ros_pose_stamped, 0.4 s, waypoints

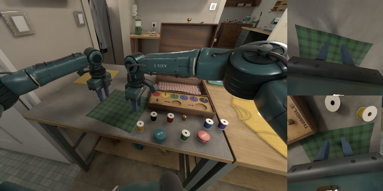R 467 123 37, -1 0 -100, -99 17 1, 34. L 504 307 35, 0 1 -100, 98 -18 0, 34. Base. Head 12 38. Camera 114 18 388, 77 16 -61, 21 -98 0
right_pose: {position: {x: 0.4674, y: 0.1229, z: 0.0373}, orientation: {x: 0.645, y: -0.764, z: -0.004, w: 0.001}}
right_gripper: {position: 0.0342}
left_pose: {position: {x: 0.5036, y: 0.3073, z: 0.0352}, orientation: {x: -0.768, y: -0.641, z: -0.002, w: 0.004}}
left_gripper: {position: 0.0344}
base: {forward: 0.0000, left: 0.0000, turn_left: 0.000}
head: {pan: 0.208, tilt: 0.662}

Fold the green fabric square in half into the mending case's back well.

right_pose: {position: {x: 0.4693, y: 0.1258, z: 0.0147}, orientation: {x: 0.645, y: -0.764, z: -0.004, w: 0.001}}
left_pose: {position: {x: 0.5046, y: 0.3066, z: 0.0133}, orientation: {x: -0.768, y: -0.641, z: -0.002, w: 0.004}}
base: {forward: 0.0000, left: -0.0001, turn_left: 0.000}
